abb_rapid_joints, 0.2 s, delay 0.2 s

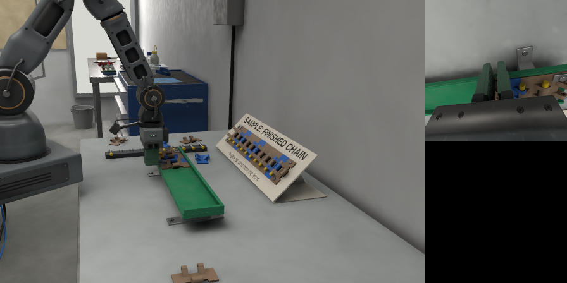R joints 26 27 129 0 25 4, 369 -151 69, -1 0 -100, 49 87 0, 8. Torso joints 584. Base. Camera -300 -1019 459, 70 65 -29, 69 -72 2
MoveAbsJ [26.0,27.3,128.6,0.0,24.6,3.5], vmax, fine, tool0;
g_MoveTo 8.5;
Set_torso [583.8];
Set_base [0.0,0.0,0.0];

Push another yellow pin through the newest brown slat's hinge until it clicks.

MoveAbsJ [26.2,30.0,122.9,0.0,27.4,3.3], vmax, fine, tool0;
g_MoveTo 0.0;
